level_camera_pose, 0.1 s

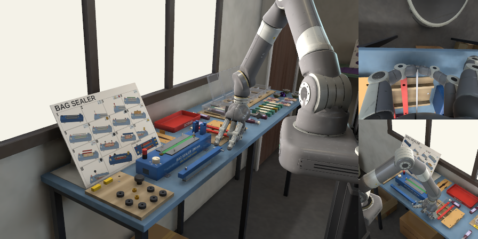R 263 590 1370, -7 99 -10, -56 -12 -82, 2, tips 0 -15 158, 30 119 162, 0 10 160, -30 121 160. Base. Camera 595, 1 34 94, 100 -3 0
R566648592493599490444488418002t500500500i500500500m500500500r500500500 B500500500

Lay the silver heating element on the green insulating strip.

R566647592493599490444488418000t500504498i500501498m500494497r500496503
